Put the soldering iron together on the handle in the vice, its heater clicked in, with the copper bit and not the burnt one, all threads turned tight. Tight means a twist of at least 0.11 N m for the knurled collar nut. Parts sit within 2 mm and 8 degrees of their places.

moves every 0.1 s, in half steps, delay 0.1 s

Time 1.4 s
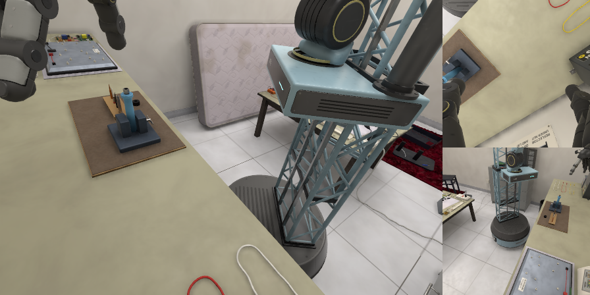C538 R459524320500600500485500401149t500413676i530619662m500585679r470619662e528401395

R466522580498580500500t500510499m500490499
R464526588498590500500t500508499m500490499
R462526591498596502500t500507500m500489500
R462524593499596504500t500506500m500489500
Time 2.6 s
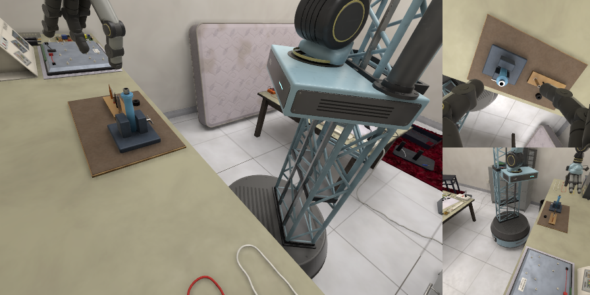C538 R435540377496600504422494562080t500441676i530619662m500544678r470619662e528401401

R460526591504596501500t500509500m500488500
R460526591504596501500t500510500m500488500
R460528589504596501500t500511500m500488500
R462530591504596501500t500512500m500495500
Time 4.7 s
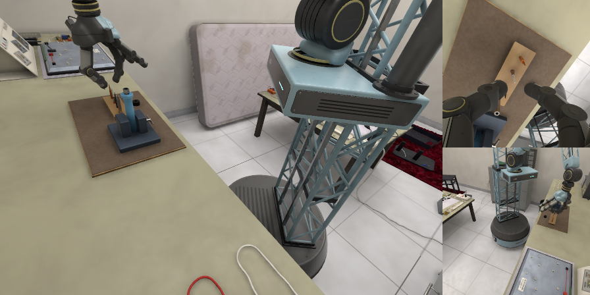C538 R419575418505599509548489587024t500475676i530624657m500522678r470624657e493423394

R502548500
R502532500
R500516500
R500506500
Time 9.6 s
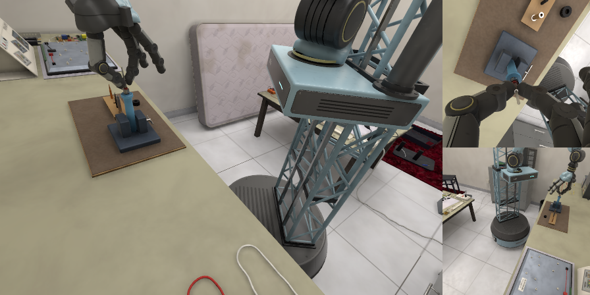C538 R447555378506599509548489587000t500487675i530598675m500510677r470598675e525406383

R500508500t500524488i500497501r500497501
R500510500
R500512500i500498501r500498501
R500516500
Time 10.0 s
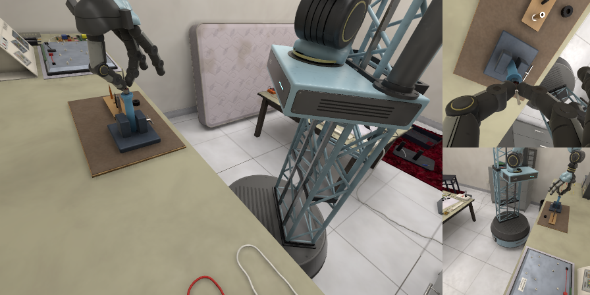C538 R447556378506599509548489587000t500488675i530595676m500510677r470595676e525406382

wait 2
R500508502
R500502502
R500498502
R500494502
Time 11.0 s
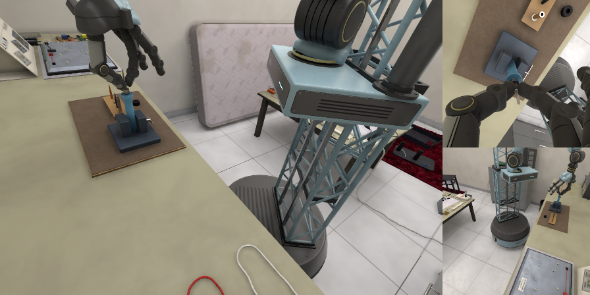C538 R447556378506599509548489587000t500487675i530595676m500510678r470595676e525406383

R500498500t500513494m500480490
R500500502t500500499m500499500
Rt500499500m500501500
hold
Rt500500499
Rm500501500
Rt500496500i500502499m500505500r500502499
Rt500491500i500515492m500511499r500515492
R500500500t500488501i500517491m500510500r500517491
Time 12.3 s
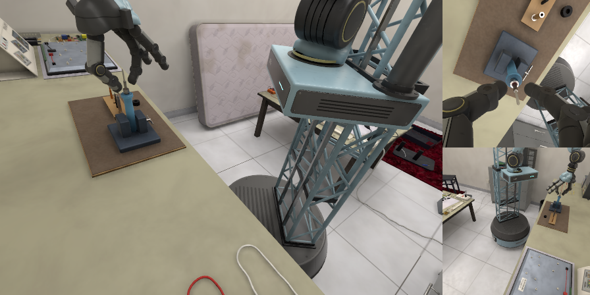C538 R447556378506599509548489587024t500475676i530614665m500522678r470614665e525406383

R460504534
R447508555r500502498e458516516
R438516581i500501499e446520526
R435524600
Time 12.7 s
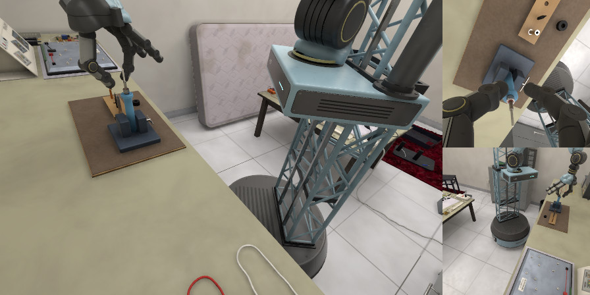C538 R439557385506599509548489587022t500476676i530624658m500521678r470624658e519409384

R433526610
R435526610
R436528606500502502500
R441532599
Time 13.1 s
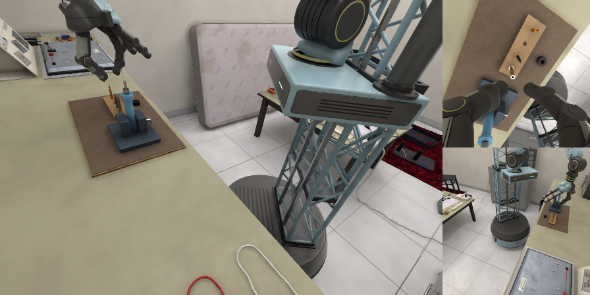C538 R424563408506599509548489587022t500476676i530624657m500521678r470624657e504415391

R455548576
R470566548
R486576521
R497576507
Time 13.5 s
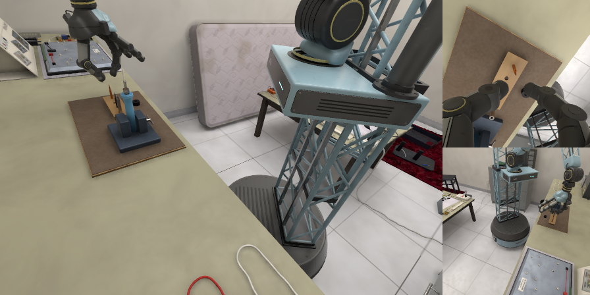C538 R414573425506599509549489587022t500476676i530624657m500521678r470624657e491424397

R502556500
R502534498
R502516498
hold
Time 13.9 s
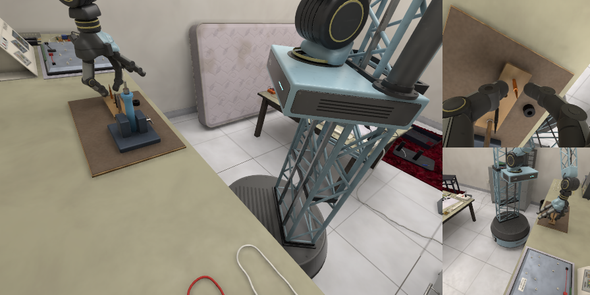C538 R414586426506599509549489587022t500476676i530624657m500521678r470624657e484431397

R500500500
hold
Rt500501500m500499500
Rt500504500m500496500
R498502500
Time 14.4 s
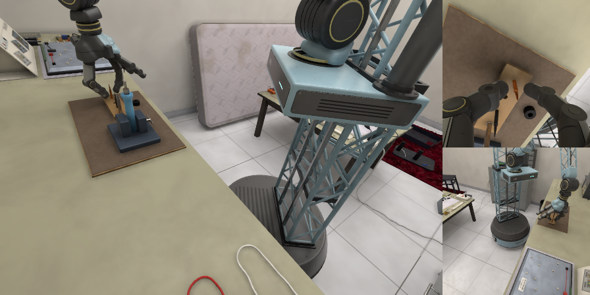C538 R414586425506599509549489587021t500477675i530624657m500521678r470624657e484431397

Rt500504500m500495500
Rt500504500m500495500
Rt500504500m500495500
Rt500504500m500495500
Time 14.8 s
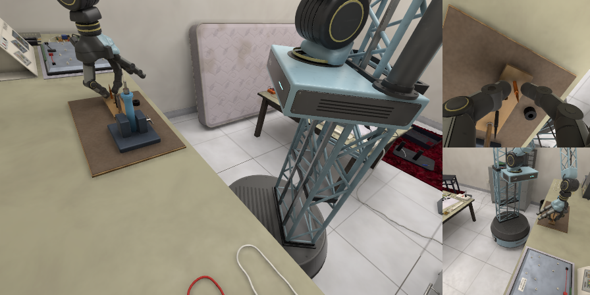C538 R414587426506599509549489587012t500481675i530624657m500516678r470624657e484431397

Rt500504500m500495500
R500498500t500504500m500495500
R500488500t500499500m500499499
R502474500t500502499i500498502m500495497r500498502
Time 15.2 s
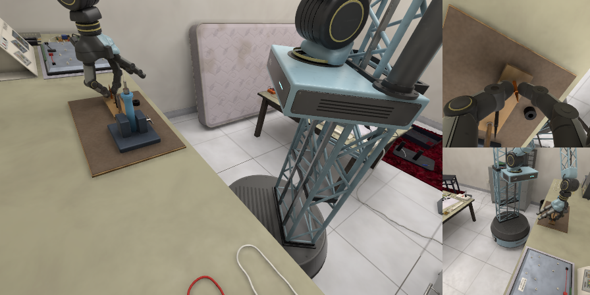C538 R414587425506599509549489587004t500484676i530624657m500512679r470624657e484431397

R502452498t500505497i500493506m500490495r500493506
R505434493t500507497i500493506m500489496r500493506
R518412476i500492506m500490496r500492506
R535402457500498500500i500492506r500492506
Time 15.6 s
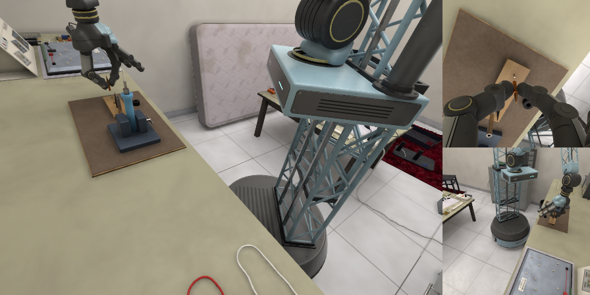C538 R414577425505599509549489587002t500485675i530619661m500510677r470619661e489426397

R548406430t500507498i500492506r500492506
R559420414500500500500i500492505r500492505e588442481
R566428406i500492505r500492505
R568428406i500492505r500492505
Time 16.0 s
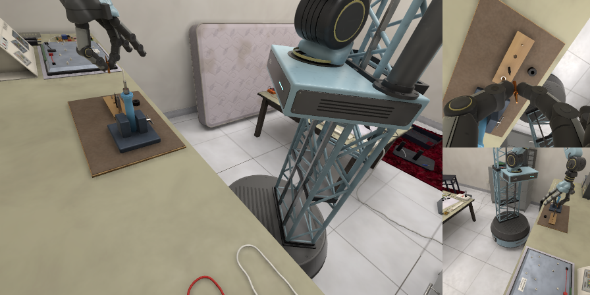C538 R424558411504600509549490587002t500485675i530610668m500510677r470610668e507412393

R568430404i500492505r500492505
R566434406i500492504r500492504
R559452416
R551470427
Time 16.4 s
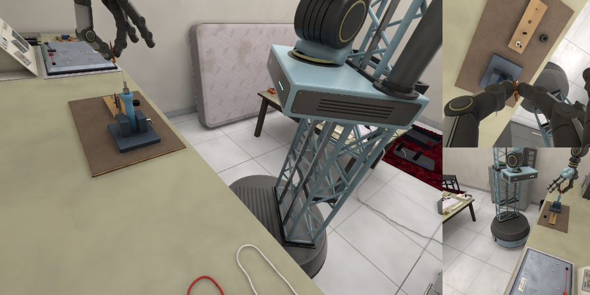C538 R438542391504599509549490587002t500485675i530601674m500510677r470600674e527403391

R537488446i500496501r500496501
R524498467
R509502484
hold
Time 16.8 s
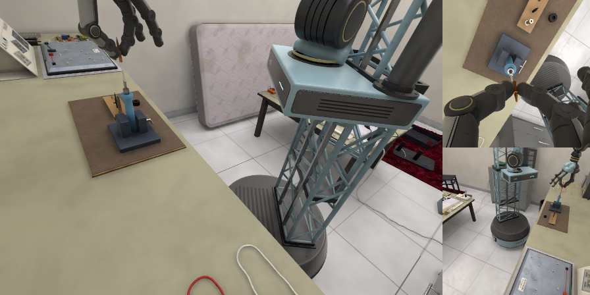C538 R447538379504599510549490587002t500485675i530595676m500510677r470595676e535400390

R500500500
hold
hold
hold
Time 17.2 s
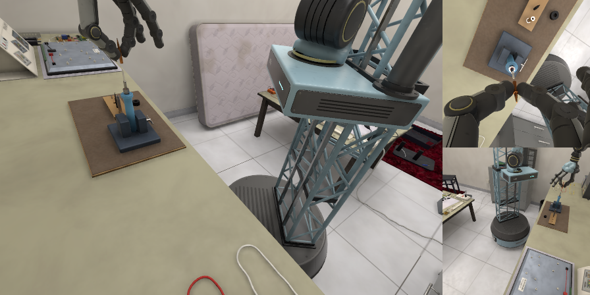C538 R447539378505599509549490587002t500485675i530594676m500510677r470594676e535400390

R500508500496500501500
R500518502492500501500
R501518504
R500514502
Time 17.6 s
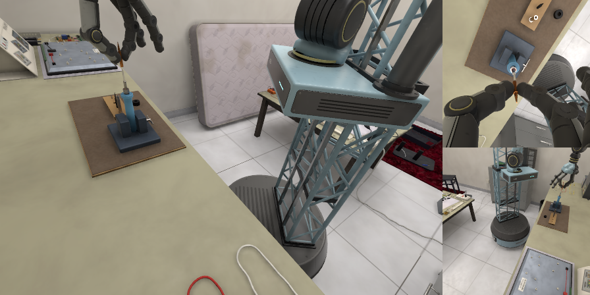C538 R447541378504600506549493587002t500485675i530594676m500510677r470594676e534400391

R500512500
R500510500
hold
hold
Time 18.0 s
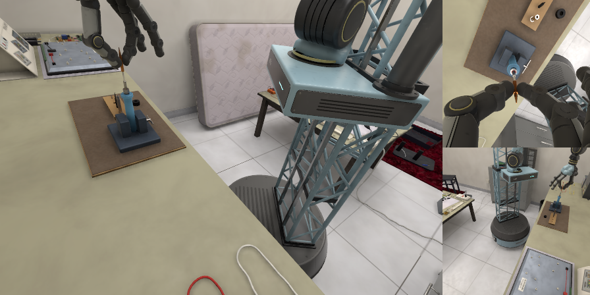C538 R447543378504600506549493587002t500485675i530594676m500510677r470594676e532401390

hold
R500508500
R500516500
R500522500
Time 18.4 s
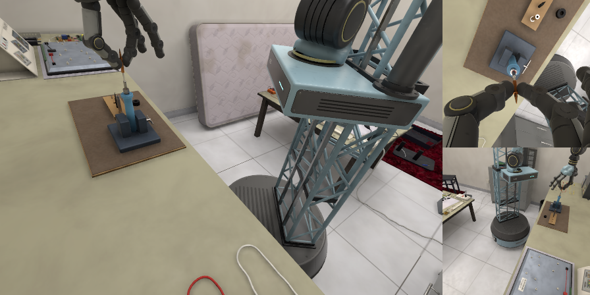C538 R447545378504600506549493587002t500485675i530594676m500510677r470594676e532401390

R500524500t500505498m500493498
R500520500t500502499m500498499
R500514500t500499500m500500499
Rm500500499
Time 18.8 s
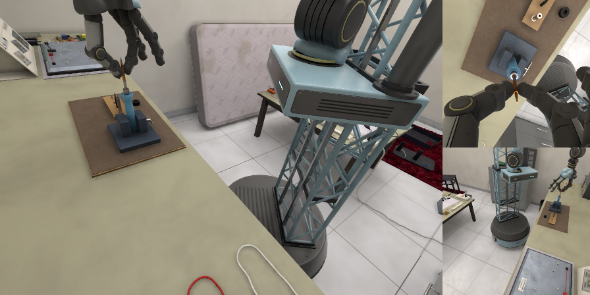C538 R447549378504600506549493587003t500485675i530594676m500511678r470594676e529402388

Rt500499500m500501500
Rt500499500
Rt500496500i500504498m500504500r500504498
Rt500492500i500512494m500509500r500512494
Ri500516491r500516491
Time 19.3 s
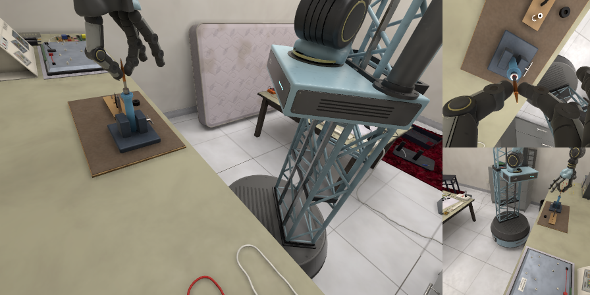C538 R447550378504600506549493587007t500483676i530595676m500513678r470595676e529403388

Rt500496500i500521488r500521488
Ri500514491r500514491
R494500503t500498500i500511492m500503500r500511492
R483500509i500507494r500508494
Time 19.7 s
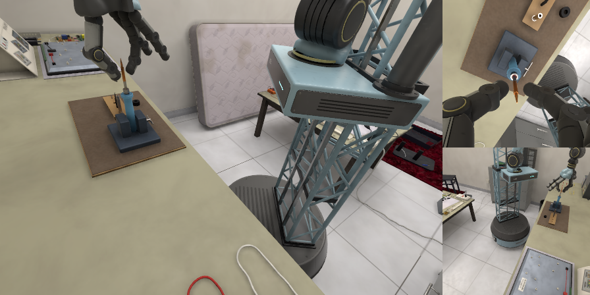C538 R447550378504600506549493587021t500477676i530617664m500521678r470616664e529403388

R470508524i500507495
R455520543
R449538564
R448558583500500502500r500501499
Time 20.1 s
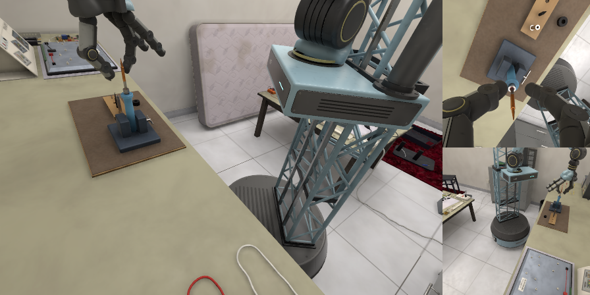C538 R441552383504600506549493587025t500475676i530625657m500523678r470624658e524405388

R455574584i500501499
R463582572
R473586550
R485584527i500502498
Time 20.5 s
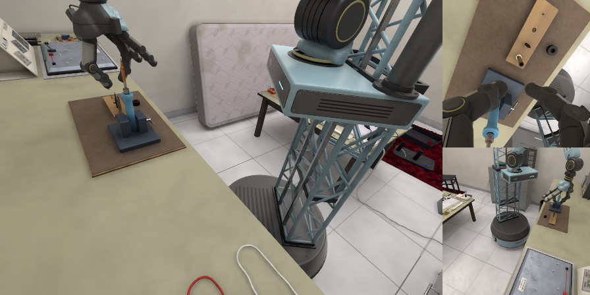C538 R431567400504600506548493587025t500475676i530623658m500523678r470624657e508413390

R496570509
R500548502
R502524502
R502508500
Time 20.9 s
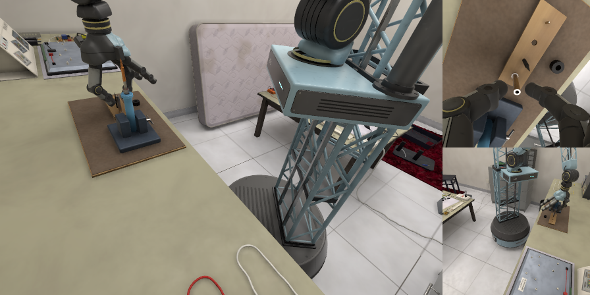C538 R429582404504600506549493587025t500475676i530623659m500523678r470624657e497421389

hold
hold
hold
R498502502502500500500t500503500i500502498m500498500
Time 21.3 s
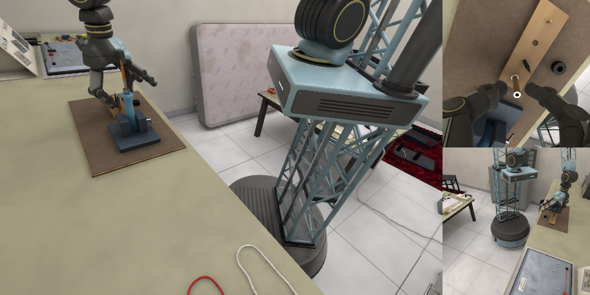C538 R429583404503600506549493587025t500475676i530623659m500523678r470624657e496422389

R498504502t500505500m500496500
hold
Rt500505500m500496500
Rt500505500m500496500
